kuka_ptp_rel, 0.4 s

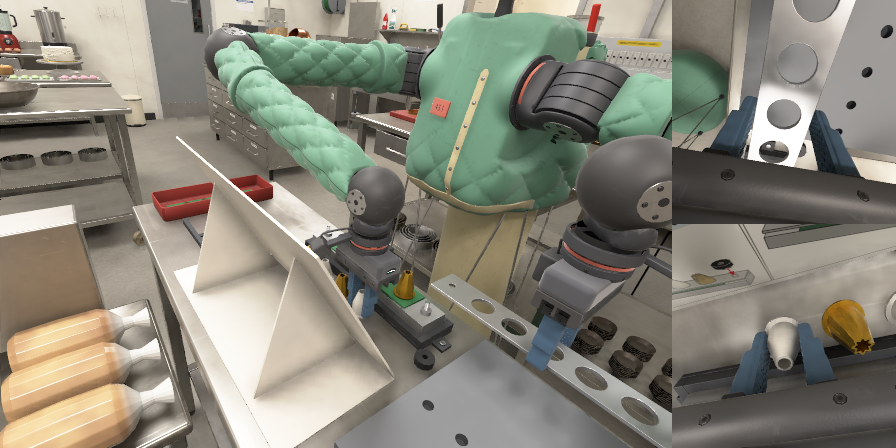R joints 94 4 -107 105 -91 73 -82, 569 234 858, 0 0 -100, 5 -100 0, 28. L joints 121 94 -121 134 88 -91 -47, 490 496 964, 0 0 -100, 100 5 0, 52. Torso joints 641. Camera 889 602 1273, -50 -73 -47, -84 53 7

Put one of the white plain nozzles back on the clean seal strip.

R: PTP_REL {A1 0.90, A2 0.29, A3 0.94, A4 0.51, A5 1.02, A6 0.75, A7 -0.02}
R: GRIP(23.3)
L: GRIP(41.6)
